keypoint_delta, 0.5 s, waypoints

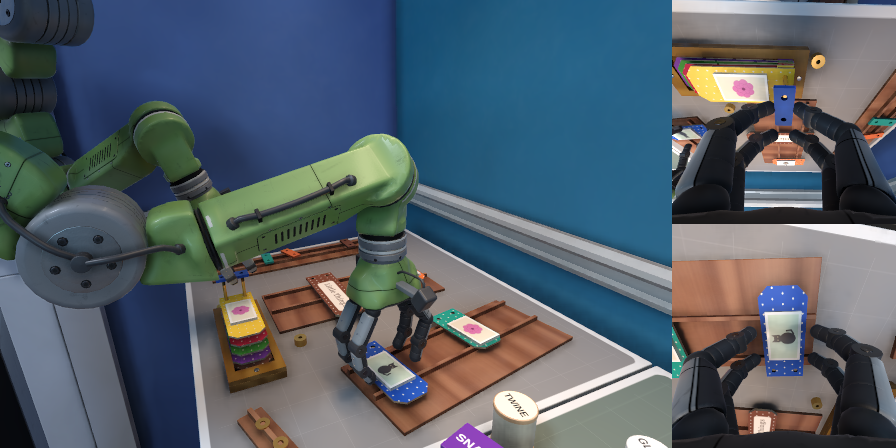R 48 349 474, 0 100 0, -86 0 -51, 59, tips 18 -38 146, 18 37 147, -18 37 146, -18 -37 147. L -183 285 651, 32 94 12, -36 0 93, 18, tips 18 17 147, 18 -18 147, -18 -14 146, -18 14 146. Base. Camera 386, -2 31 95, 100 5 0

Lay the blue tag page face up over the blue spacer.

R500516500504499503497499498t500499500i500502500m500502500r500498500 L500513500505500487494500515t500496499i500506498m500502500r500498500 B500500500
